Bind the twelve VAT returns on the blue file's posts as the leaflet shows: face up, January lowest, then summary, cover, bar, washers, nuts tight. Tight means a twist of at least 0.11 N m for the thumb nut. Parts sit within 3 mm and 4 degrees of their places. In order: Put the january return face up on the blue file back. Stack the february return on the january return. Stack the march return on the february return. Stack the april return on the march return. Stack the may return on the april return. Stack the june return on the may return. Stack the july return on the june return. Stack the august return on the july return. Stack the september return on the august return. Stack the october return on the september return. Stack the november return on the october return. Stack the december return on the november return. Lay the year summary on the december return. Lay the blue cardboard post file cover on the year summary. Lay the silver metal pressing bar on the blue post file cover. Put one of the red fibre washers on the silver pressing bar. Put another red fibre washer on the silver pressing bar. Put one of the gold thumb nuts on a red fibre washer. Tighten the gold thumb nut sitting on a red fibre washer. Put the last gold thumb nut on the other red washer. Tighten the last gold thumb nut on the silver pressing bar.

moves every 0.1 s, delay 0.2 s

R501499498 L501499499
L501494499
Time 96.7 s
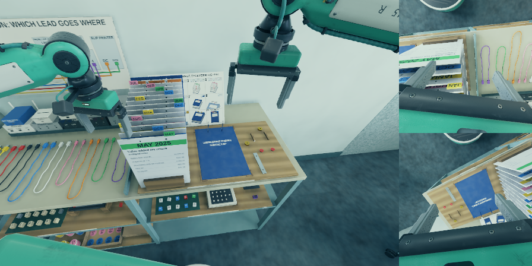C545 R534563334500600500401501515110e617522296 L434587334500600501401500514110e353546290

L501487498
L501483498
L501482499
L501486499
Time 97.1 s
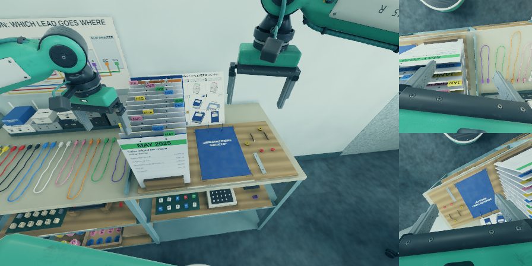C545 R534563334501600500401501515110e617522296 L434584334500600501401500515110e353546290

hold
hold
hold
hold
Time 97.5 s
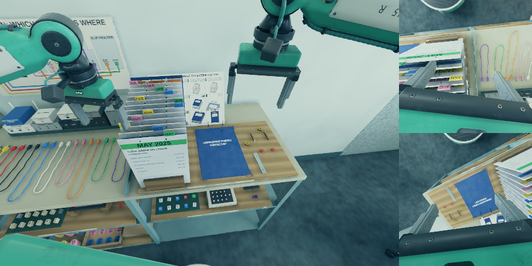C545 R534563334501600500401501515110e617522296 L434580334500600501401500514110e354544290

hold
L502498497
hold
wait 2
B502496504
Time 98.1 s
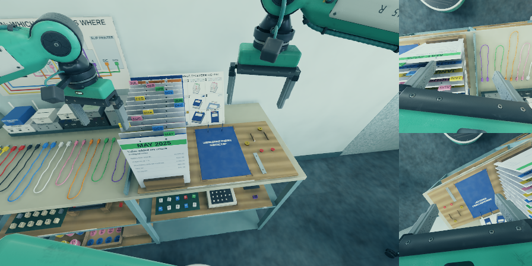C545 R534563334501600500401501515110e617522297 L434580333500600501401500515110e354544290

B507487515
B514476528
B521465541
R505501501 B527457550
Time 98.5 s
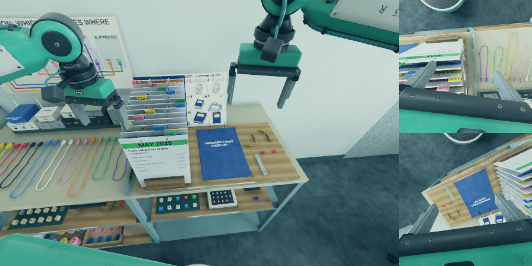C545 R534562334501600500401501515110e618522295 L434580334500600501401500514110e355544292

L503499500 B531451557
B532449560
B531450559
B528455554
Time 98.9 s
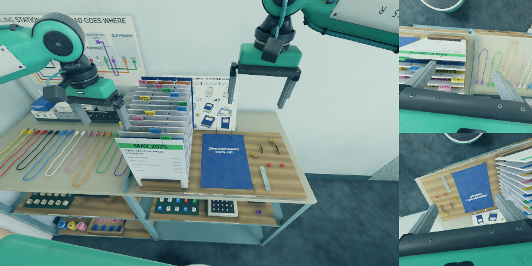C545 R534563334500600499401500515110e615522293 L434580334500600501401500515110e352544293

B524462546
B518471535
B510482521
hold
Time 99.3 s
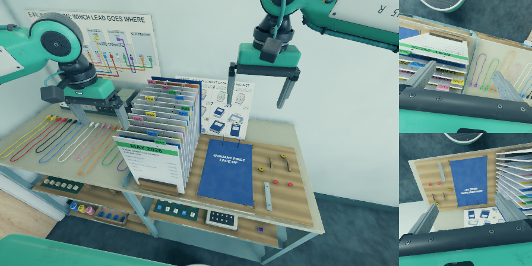C545 R533563334500600499401500515110e615522294 L434580333500600501401500514110e352544291

hold
hold
hold
hold
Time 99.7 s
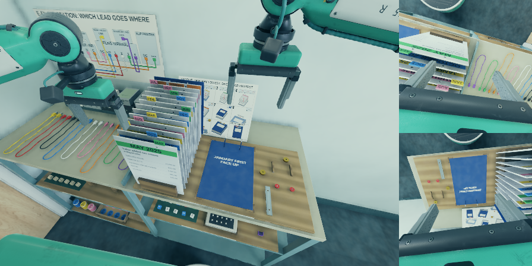C545 R534563333501600500401501515110e617522297 L434580333500600501401500515110e354544290

hold
hold
hold
hold
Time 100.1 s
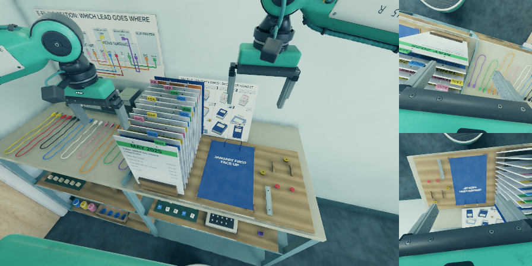C545 R534563334500600499401501515110e616522296 L434580334500600501401500515110e353544290

hold
R500502499499502502500
R498504498497504505492
R494507497495507508500
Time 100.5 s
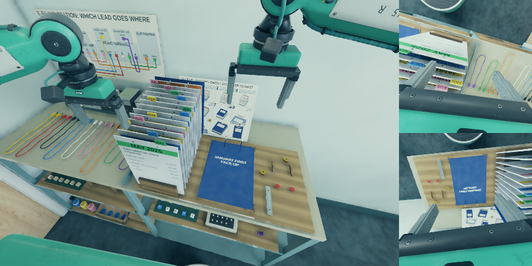C545 R534563334500600499401500515110e617522297 L434580334500600501401500514110e354544290

R491510497493509510488
R490512496492510512500
R490512496492511513494
R490511497492512513500
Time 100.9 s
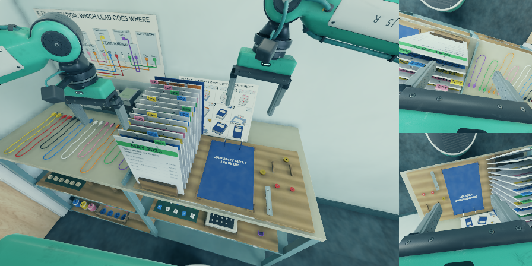C545 R530567333487599491404490527095e618527297 L434580334500600501401500514110e354544291

R490511497492511513494
R489511497492511513500
R489511497491511513493
R490510498491511513500e510520497
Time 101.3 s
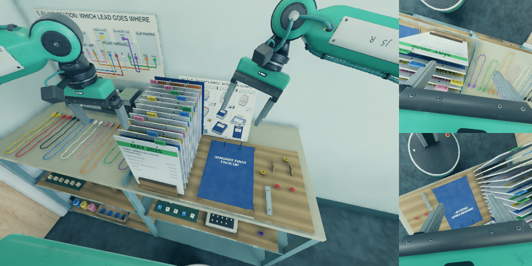C545 R525572332466593483414477545083e623535297 L434580333500600501401500515110e354544290

R490510498492511513494
R490510498492511513500
R490510498492512513494
R490510498492512513500
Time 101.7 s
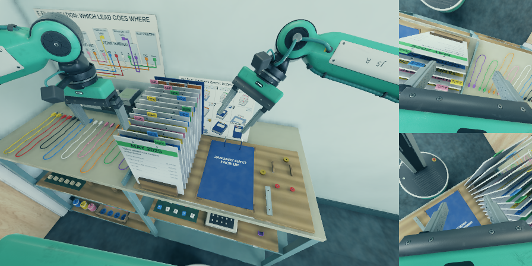C545 R520577332446582479428468562070e627544296 L434580333500600501401500515110e354544290

R490510498492511513493
R490510499492511513500
R490509500492511513494
R491509500492511513500
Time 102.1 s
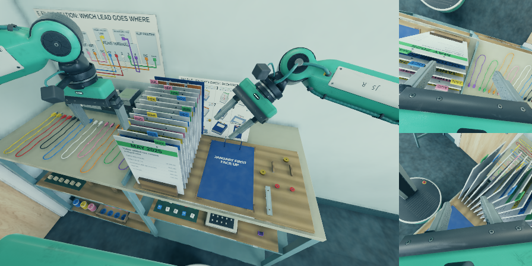C545 R515582331428567481447465577057e632554294 L434580333500600501401500514110e354544290

R491509499492511513493
R491510499492511513500e506522492
R491510500492511513494
R491509500491512513500
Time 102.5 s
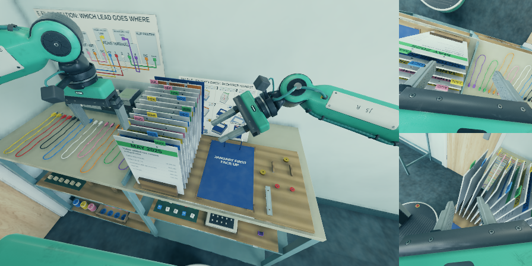C545 R511586332414550487468467589044e635565290 L434580333500600501401500514110e354544290

R492509500491512513494
R492509500492511513500
R492509501492511513493
R492510501492511513500
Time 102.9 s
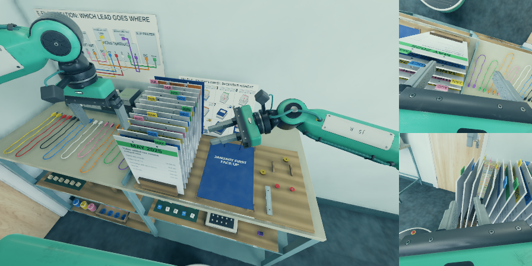C545 R506591332405531497489476596032e638575286 L434579334500600501401500515110e354544290

R492510501492511513494
R492509501492512513500
R491509501492511512496
R483508503493509511500
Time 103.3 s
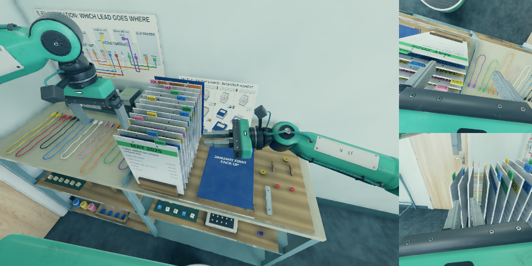C545 R503595333401513511510488599019e637587282 L434579334500600501401500514110e354544290

R474506505495507509500
R473503506497505504500
R479500505499502501500
R490499501
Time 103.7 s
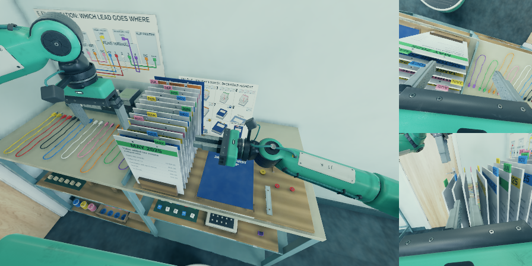C545 R494598335403500523523500597015e632600282 L434579334500600501401500515110e353544291

hold
hold
R501499498
R500499499
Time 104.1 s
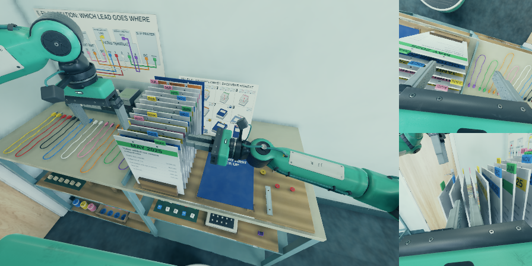C545 R490599336403500524524500597015e628600286 L434580334500600501401500514110e354544291

hold
hold
R501498498
hold
hold
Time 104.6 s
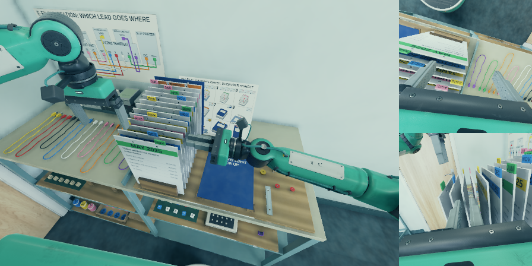C545 R490599336403500524524500597015e628600287 L434580334500600501401500515110e354544290

hold
R496499499
R491499499
R485498501501500500500
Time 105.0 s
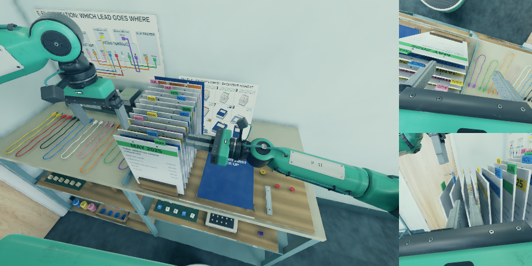C545 R490598336403500524524500597015e628599287 L434580334500600501401500515110e354544291

R481498503
R483500502
R489499501
R495499500
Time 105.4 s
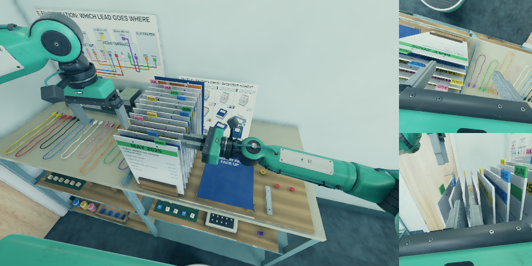C545 R483598337403500523523500597015e623598292 L434580334500600501401500514110e354544291

hold
hold
R501499499500500500485
hold
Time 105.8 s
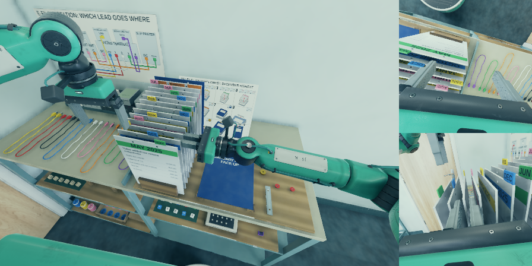C545 R480598338403500524524500597015e621598294 L434580334500600501401500514110e354544291

hold
R501499498
hold
hold
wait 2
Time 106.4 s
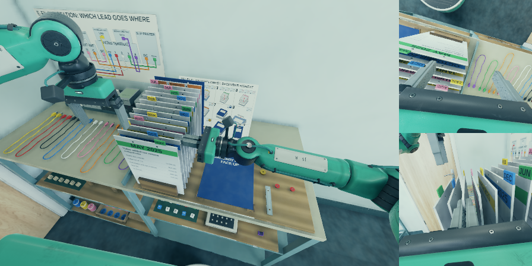C545 R480598338403500524524500597004e621598294 L434580334500600501401500514110e354544290

hold
R502499498
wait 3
R507493497
R515487495
R531485491
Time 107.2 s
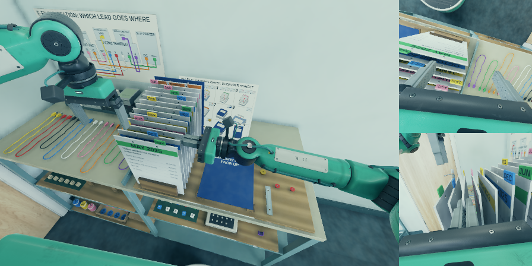C545 R481598338403500524524500597004e621598294 L434580334500600501401500514110e354544290

R544488488
R552493486
R554496485
R555499485e530511447
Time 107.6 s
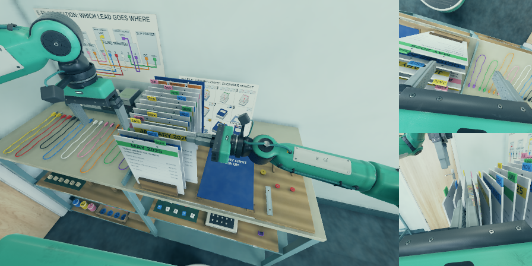C545 R493594335403501524524500597004e632594286 L434580333500600501401500515110e354544290

R554499486e527507447
R554499486
R553499487500500501500
R549498495497500502500
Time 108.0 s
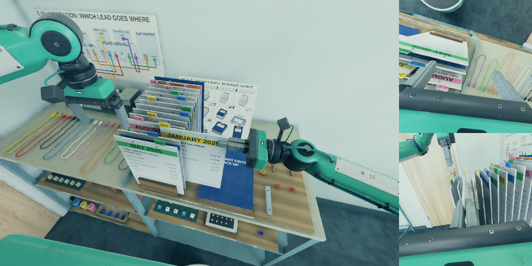C545 R516593329403501524524500597004e646597264 L434580334500600501401500514110e353544291

R542498506493500503500
R531498521488500504500
R522497533484500505500
R517498538482501505500
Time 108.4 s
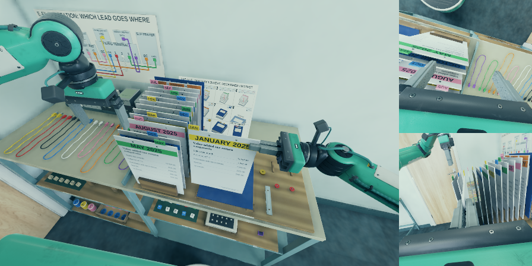C545 R537593328403501523523506597004e653595247 L434580334500600501401500514110e353544291

R516500536482501505500e495496521
R517503534482501505500
R517506533482501505500
R516509532482502505500
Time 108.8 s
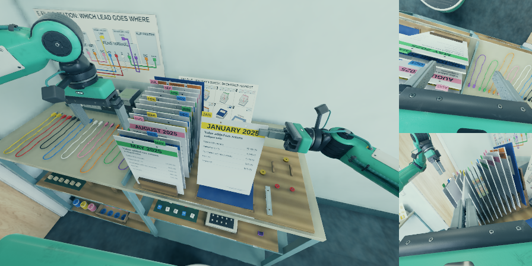C545 R546593343403501523522533592004e652593253 L434580334500600501401500515110e354544290

R514512531482501505500
R513515529482501505500
R510517527482501505500
R508520525482501504500
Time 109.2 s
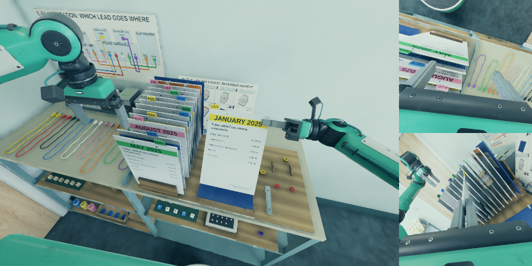C545 R553598358403501523520559579004e648593262 L434579334500600501401500515110e353544291

R507522524482501504500
R506524522481501505500
R505526518481501505500
R504528515482501505500e487505516
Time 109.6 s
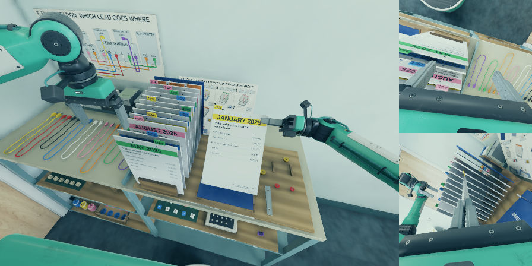C545 R557607369403502523516579559004e643594270 L434579333500600501401500515110e353544290

R503529513482501505500
R503530510481501504500
R502531507481501504500
R502532504481501505500
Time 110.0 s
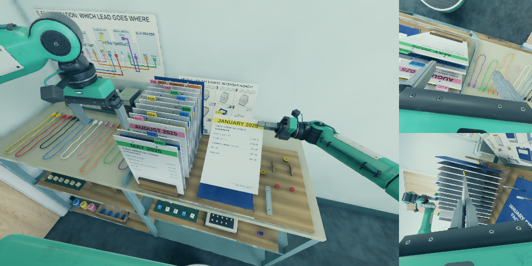C545 R559619377403502524510593534004e637597277 L434579333500600501401500515110e353544290

R501533501481500505500
R500532498482500504500
R500529497484501504500
R500521497488501503500
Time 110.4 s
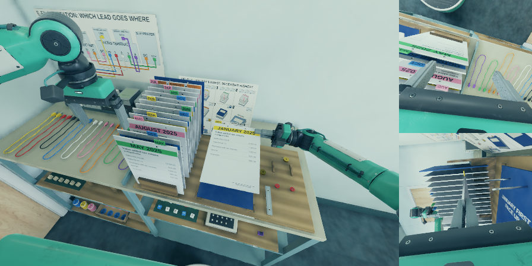C545 R560634379403503523504600506004e632601281 L434579333500600501401500515110e353544290

R500513498492500502500
R500504499
R500500499
R501498499499500501500
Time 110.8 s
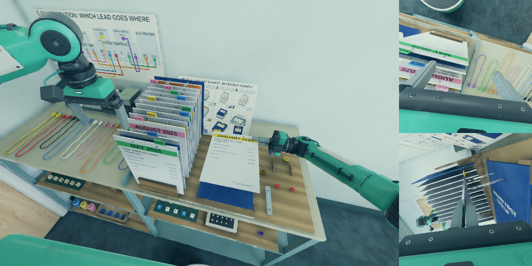C545 R560644379403504523501599488004e629605282 L434579333500600501401500515110e353544290

hold
hold
hold
hold
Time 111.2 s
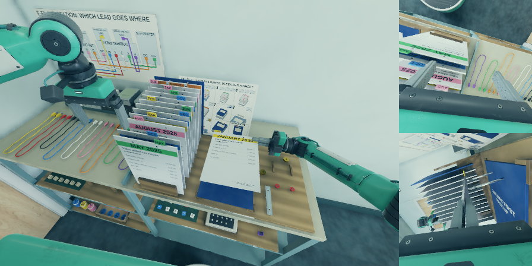C545 R560645379403504523501599486004e628605282 L434579333500600501401500514110e353544290

R499498498
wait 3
R499501499499501501500
R498503499
R499505499
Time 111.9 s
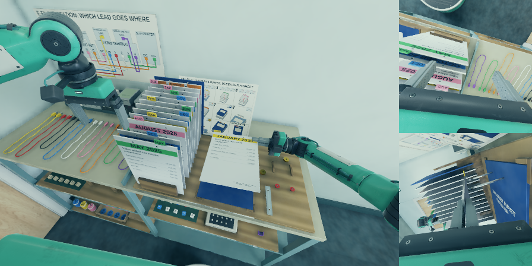C545 R560645379403504523501599487004e629605282 L434579333500600501401500515110e353544290

R500507499
R500509500
R500510500
R500508499
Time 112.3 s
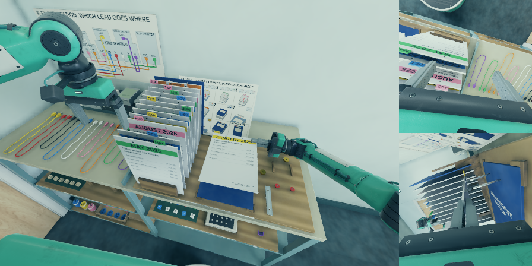C545 R560647379403504524500599486004e627606282 L434579333500600501401500515110e353544290

R500506499500501501500
R500503497501501501500
R500501496503501500500
R500501497509500498500
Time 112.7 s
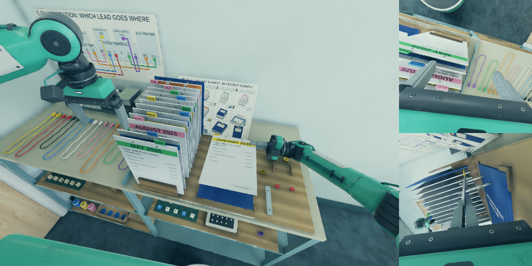C545 R560652379403504524500599487004e625609283 L434579333500600501401500515110e353544290

R500501498514500497500
R500500498510500498500
hold
hold
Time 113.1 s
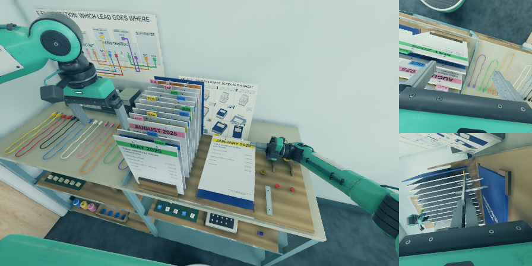C545 R560653379403504525504600500004e625610282 L434579333500600501401500515110e353544290

R500498499500500500540
R500498499500500500540
R500499498500500501540
R500499498500500501540
